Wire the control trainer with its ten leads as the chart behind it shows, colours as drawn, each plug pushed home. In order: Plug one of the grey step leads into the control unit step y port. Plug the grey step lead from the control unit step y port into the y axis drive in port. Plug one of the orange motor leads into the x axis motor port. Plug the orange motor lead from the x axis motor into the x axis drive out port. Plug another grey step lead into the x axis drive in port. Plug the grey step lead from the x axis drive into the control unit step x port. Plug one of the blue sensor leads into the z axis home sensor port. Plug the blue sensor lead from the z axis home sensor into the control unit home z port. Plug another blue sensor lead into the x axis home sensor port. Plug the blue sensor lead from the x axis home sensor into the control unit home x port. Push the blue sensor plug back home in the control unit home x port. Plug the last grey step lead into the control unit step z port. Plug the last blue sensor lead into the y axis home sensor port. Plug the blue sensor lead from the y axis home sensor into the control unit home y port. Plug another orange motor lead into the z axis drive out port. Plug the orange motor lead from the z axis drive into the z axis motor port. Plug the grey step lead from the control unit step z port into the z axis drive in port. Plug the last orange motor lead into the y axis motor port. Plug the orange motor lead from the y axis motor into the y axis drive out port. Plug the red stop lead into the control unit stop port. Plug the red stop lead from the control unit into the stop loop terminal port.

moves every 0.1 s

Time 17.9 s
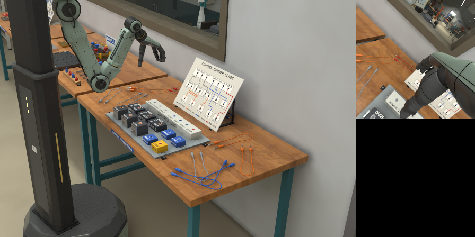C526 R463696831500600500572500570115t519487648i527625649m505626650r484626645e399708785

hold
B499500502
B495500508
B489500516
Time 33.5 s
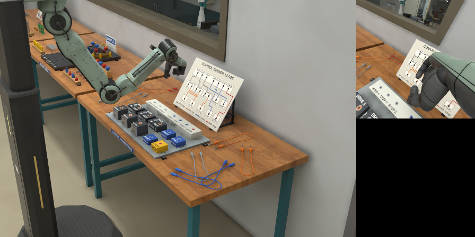C526 R494704794478594526565494576012t522534628i523579630m508552590r487548580e422699730

hold
hold
hold
hold
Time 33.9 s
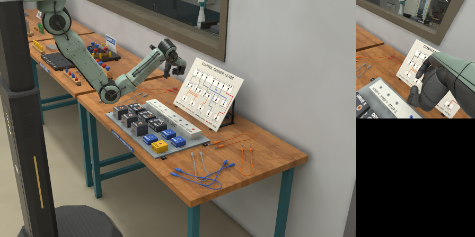C526 R494703794478594526565494576012t522534628i523579630m508552590r487548580e422699730

R500505500e500505500
R499511500e500512500
R500518500e500518500
R501523500e499521500
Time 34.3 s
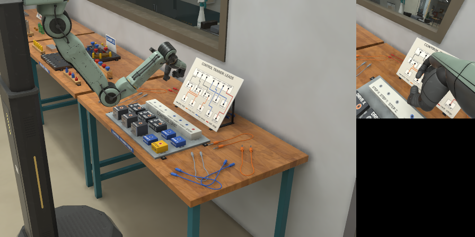C526 R494708794479594526565494576012t522534628i523579630m508552590r487548580e421704730

R500527500e498522499
R499523500e498521499
R499520500e500520500
R500519500e501520500
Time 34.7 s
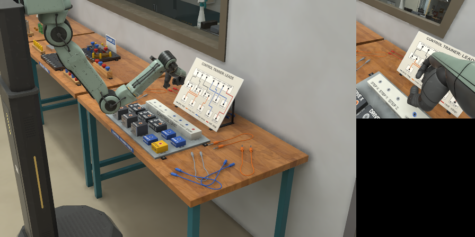C526 R494719794478594526565494576012t522534628i523579630m508552590r487548580e421713730

R500521500e500521500
R500520500e500520500
R500518500e501519500
R500519500e500520500
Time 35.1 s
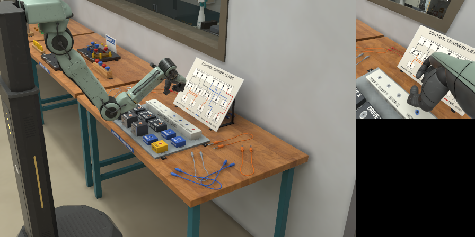C526 R494727794478594526565494576012t522534628i523579630m508552590r487548580e421722730

R500521500e500521500
R500519500e501521500
R500514500e503519501
R500507500e502511501
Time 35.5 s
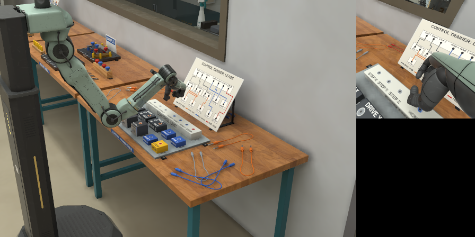C526 R494736794478594526565494576012t522534628i523579630m508552590r487548580e421731730

hold
hold
hold
hold
hold
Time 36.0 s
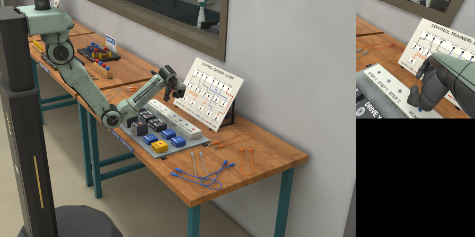C526 R494736794478594526565494576012t522534628i523579630m508552590r487548580e422732730

R498501503500501500500
R495501507500503500500
R491501513501506500500
R487502518501509500500
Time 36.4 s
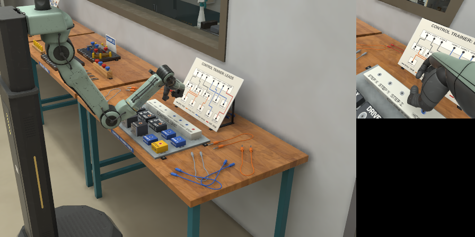C526 R492736797480594528568493573012t522534628i523579630m508552590r487548580e419733731

R483503524502512500500
R480503529502514500500
R478504532502516499500
R477504533502517499500
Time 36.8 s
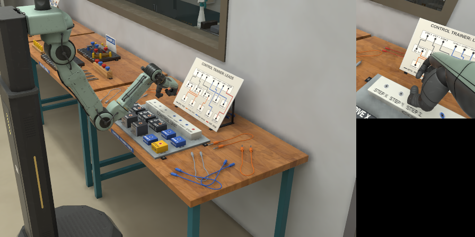C526 R484738810486593534582492556012t522534628i523579631m508552590r487548580e408737734

R476505533503517500500
R477505533503517500500
R477505534503517500500
R476506535502517500500
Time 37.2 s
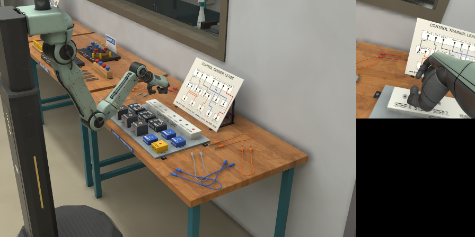C526 R475739822495592539593490536012t522534628i523579631m508552590r487548580e398739738

R476507535502517499500
R477506534502516499500
R477506534503516500500
R477507534503517500500
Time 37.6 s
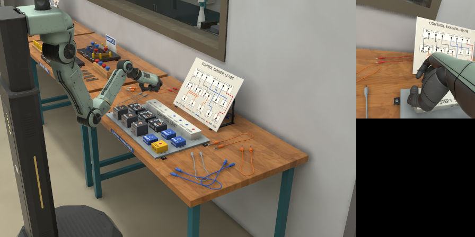C526 R464742840507590543599489507012t522534628i523579630m508552590r487548580e392739745

R477508534502517500500
R477508534502517500500
R477508534502517500500
R478509533502517500500
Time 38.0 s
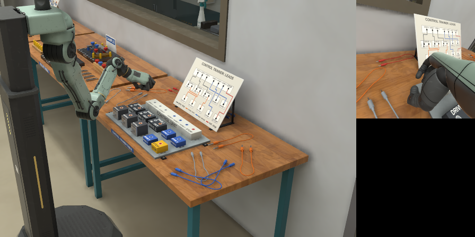C526 R455745853517589543598489484012t522534628i523579630m508552590r487548580e388734757

R478510532503516500500
R479512531503516500500
R481514528502516500500
R483515525502514501500
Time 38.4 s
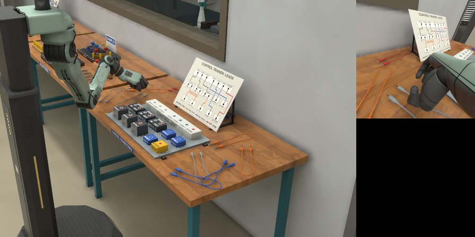C526 R445751868529587539589490456012t522534628i523579630m508552590r487548580e384726773

R486514520502512501500
R490513515501509500500
R493510510501506500500
R496507505
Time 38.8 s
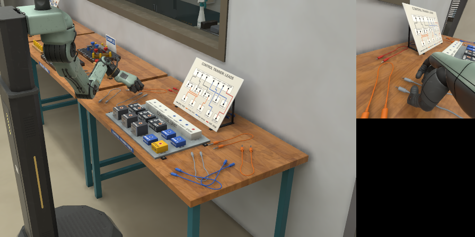C526 R440757875535586537582491443012t522534628i523579630m508552590r487548580e382718783

R498504502500501501500
hold
hold
R502503503t500501500i500499500
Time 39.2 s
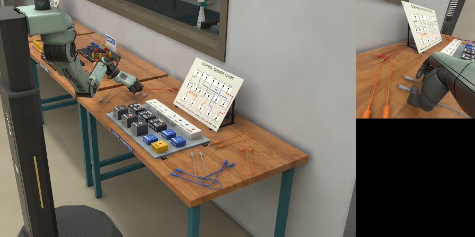C526 R440758875535586536581491442012t522534628i523579630m508552590r487548580e382717784

R504506505500501500500
R506509508500502500500t500504499i500496499m500500499r500500499
R507513511t500501500i500499500m500501500r499500500
R507514511500501500500i500499500m500501500r499500500
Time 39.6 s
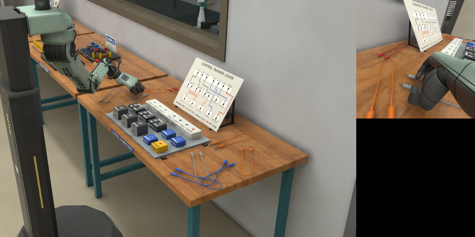C526 R442762879536586535580491441009t522536628i523577630m508552589r486548579e383712789

R506513510500502500500t500504499i501496499m500500498r500500498
R504510506t500500501i500499500m500499500r501500500
R502508502t500501500i500499500
R500507501t500499501i500501501m500500502
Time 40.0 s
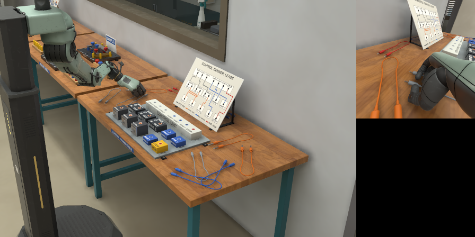C526 R444767882537586535579491439007t522537629i524575630m508552589r487548579e385705794

R498505501
R497505501
R499505502
R500505501
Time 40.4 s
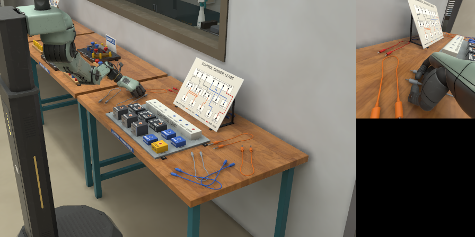C526 R443768883537586535579491439007t522538629i524575630m508552590r487548579e384703796

Ri499501500
hold
R500504499500500501500
Ri499501501
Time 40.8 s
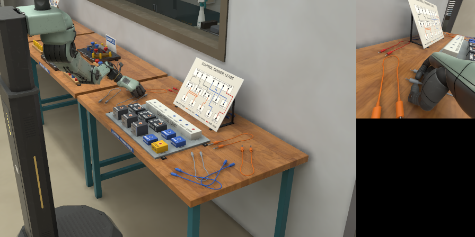C526 R443768883537586535579491439007t523538628i524575630m508552590r487548579e384703796

hold
hold
Rt499498500
hold
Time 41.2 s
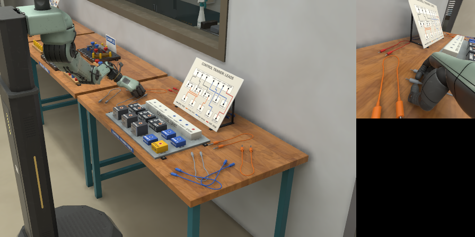C526 R443768883537586535579491439007t523537628i524575630m508552590r487548579e384703796

Rt499502500i500498500
Rt500504500i501496500
Ri501496500
Ri500501500
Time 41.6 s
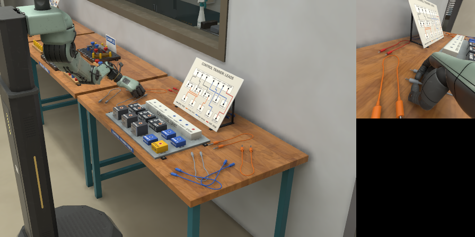C526 R443768883536586535579491439003t523540628i524572630m508552590r487548579e384703796

Rt499501501i499502500
Rt499502501
Rt499503501
hold
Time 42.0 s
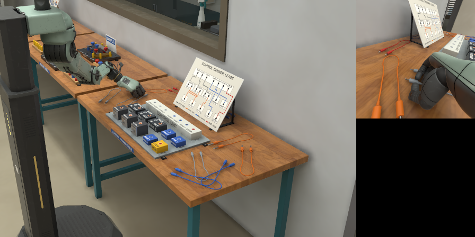C526 R443769883536586535579492439001t523542628i524574630m508552590r487548579e384703796

Rt499503500
Rt499503500
hold
Rt499502501
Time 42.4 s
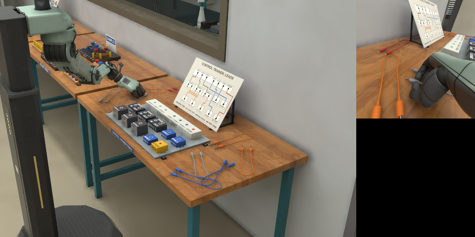C526 R443769883536586535579492439000t523546628i524574630m508552590r487548579e384703796

Rt499502501
Rt499498500i500499500m500500499
Rt499500499i500497499m500500497r500500498
Rm500499496r500500496
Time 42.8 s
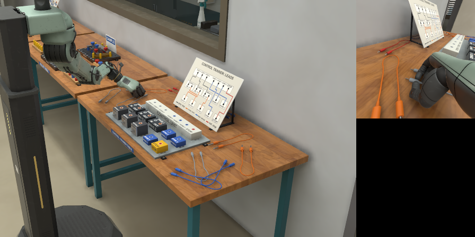C526 R443769883536586535579492439000t523546628i524573630m508553589r487548579e385703796

Rt499501500i500497499m500500496
Rm500500496r500500496
Rm500500496r500500497
Rm500500496r500500497
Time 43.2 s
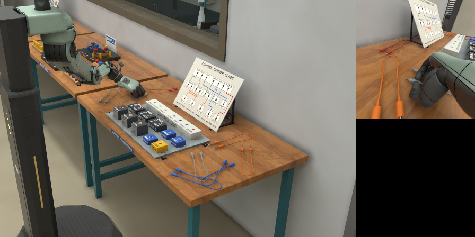C526 R443769883536586535579492439000t523546627i524572630m508552583r487548574e385703796

Rm500500496r500501497
Rt500504498i501496498
R500500499t500508497i501492497m500501498r500501498
R500498499t501509496i502491496m500501498r499501498
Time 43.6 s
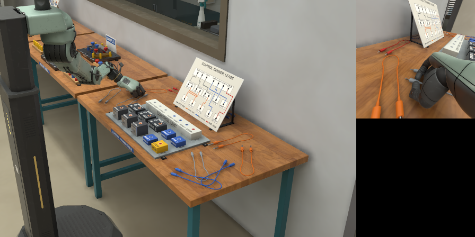C526 R443769883536586535579491439000t523546627i524571630m508553579r487550571e385704796

R500495499i501492497m500501497r499501498
R500492500t500505498i501495498r500501498
R500491500t500504498i500497498r500501498
R500490500
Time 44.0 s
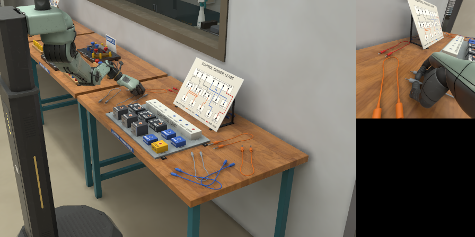C526 R443766883536586535579491439000t523547628i524571630m508554576r486551568e384705794

R501490500r500501499
R501491500
R500493499
R500495500
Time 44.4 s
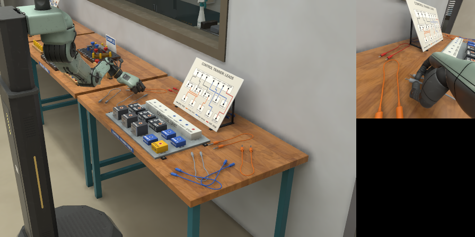C526 R443762882536586535579491439000t523547628i524572630m508554576r486552567e384706794

hold
R500499500
hold
hold
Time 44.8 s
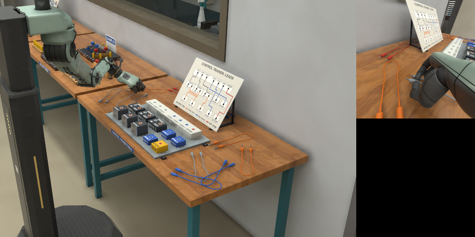C526 R443761883536586535579491439000t523547628i524572630m508554576r486552567e384706794

hold
R500502500
R500504500
R501507499
R501510499501500500500
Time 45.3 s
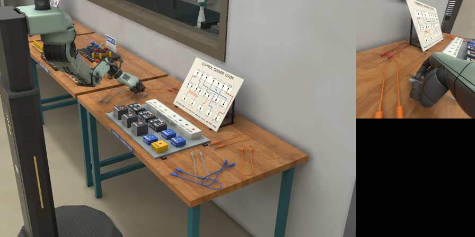C526 R443763883536586535579491439000t523547628i524572630m508554576r486552567e384706794

R501511499
R501511499
R501508500501500499500
R501505500
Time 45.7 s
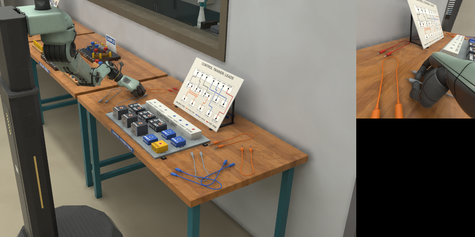C526 R444768882537586536579492439000t523547628i524572630m508554576r486552567e385705794

R500502500
hold
hold
Rt500503499i500498499
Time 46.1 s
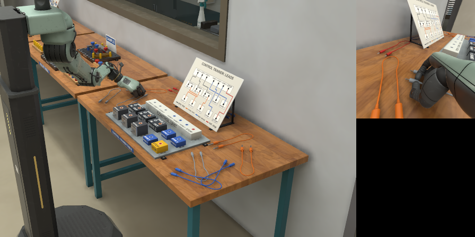C526 R444768882537586536579491439000t523547628i524571630m508554576r486552567e385705794

Rt500501500i500499500
Rt500499500i500501500
hold
Rt500499500i500501500
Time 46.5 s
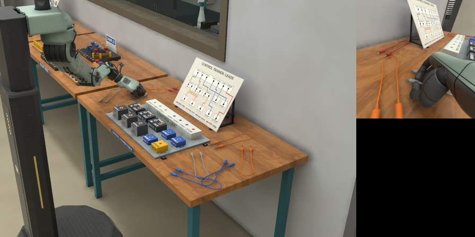C526 R444768882537586536579491439000t523546628i524573630m508554576r486552567e385705794

Rt500498500i500501500
Rt500496500i499505500
Rt500490500i499509500m500499505r500498504
Rt500490500i499510500m500500507r500497507
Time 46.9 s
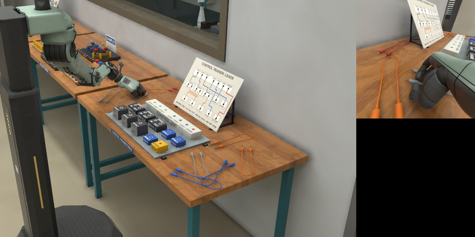C526 R444768882537586536579491439005t523541628i523577630m508553578r486551568e385705794

Ri499508500m500500507r500498509
Ri500501500m500500507r500499507
Rm500499506r500499505
R500499500i500497501
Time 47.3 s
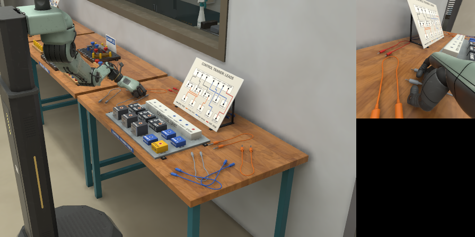C526 R444768882537586536579491439014t523534628i523583630m508553587r486549578e385705794

Rr500500502
R500497500i500499500m500500501
R500493500
R500489500i500499500
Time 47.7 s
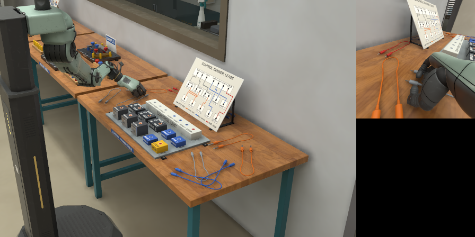C526 R444767882537586536579492439013t523534628i523581630m508552589r486548580e385706794

R500484500i500499500
R500479499i500498500
R499471499
R499465498
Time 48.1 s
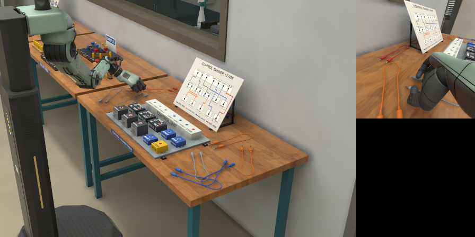C526 R444757882537586536579492439012t523534628i523579630m508552589r486549580e384708792

R498460497
R497459495
R496462494
R496470494
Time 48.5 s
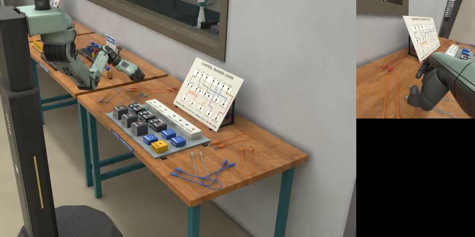C526 R442740880537586536579492439012t523534628i523579630m508552589r486549580e384710791

R497480495
R498488497
R499495499
hold
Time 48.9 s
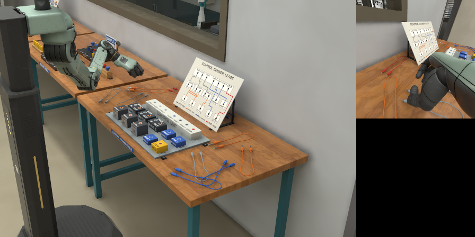C526 R441734879537586536579492439012t523534628i523579630m508552589r486549580e383710790

hold
R500501500
R500506499e500508499
R500515499e500517499
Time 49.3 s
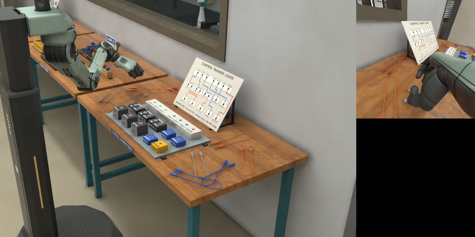C526 R441736878537586536579492439012t523534628i523579630m508552589r486549580e383711790

R500521500e500521500
R500520501e500521500
R500515500e500517500
hold
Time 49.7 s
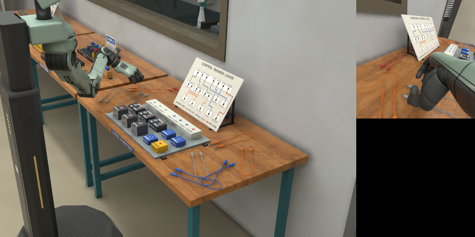C526 R441744878537586536579491439012t523534628i523579630m508552589r486549580e383720790

R500501500
R500500500
hold
hold
R499504498
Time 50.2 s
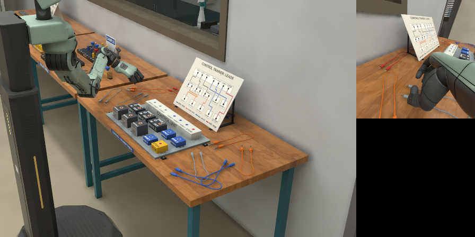C526 R441744879537586536579491439012t523534628i523579630m508552589r486549580e383720791

R498508497
R497515497
R497521496
R497524496
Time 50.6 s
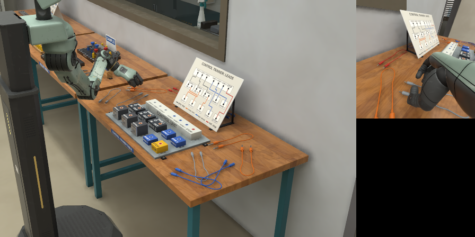C526 R440750877537586536579491439012t523534628i523579630m508552589r486549580e382723788

R498523496
R498518497
R499510499
R500505500
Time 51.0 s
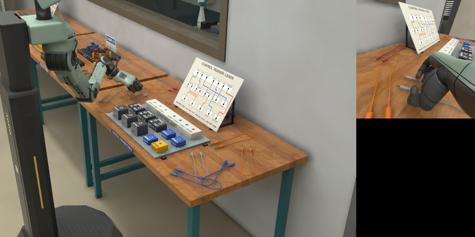C526 R439757876537585536579491439012t523534628i523579630m508552589r486549580e382725786

hold
hold
hold
R502503502t500502500i501497500
R504506504500499499500t500501500i500498499
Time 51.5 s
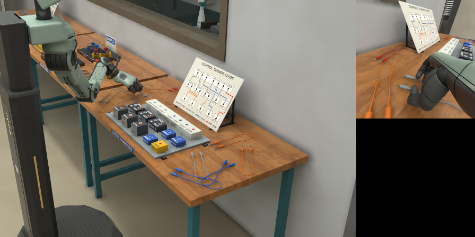C526 R440759876537586536579491439012t523534628i523578630m508552589r486549580e382725786

R508510508500498499500t500504499i501495498m500500498r500500498
R510514510501498500500t500501500i500499500m499500500r501500500
R510514509501498500500t500501500i500499500r501500500
R508513507t500504499i500496499m500500498r500500498
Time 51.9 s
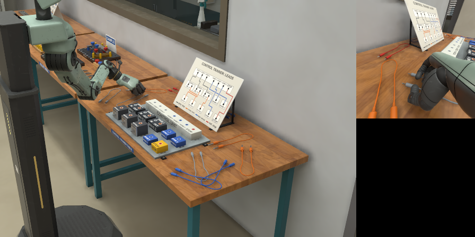C526 R443764880537585537580491441008t523537628i524575630m507552589r487548579e384722788

R504510505500499500500t500501501i500500501m500500501r499500500
R500508502t500501500i500498500m501500500
R498507501t500498501i500502501m500501502r500500502
R497505502
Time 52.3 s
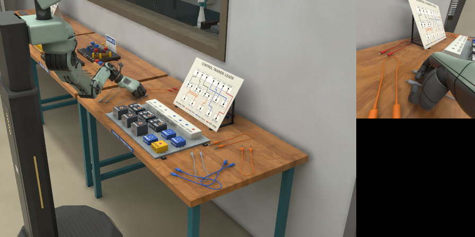C526 R444768882537585538581491442006t523538628i524574630m508552589r486548579e384721790

R497503502
R498503502t499499501
R499502501
Rt498497502
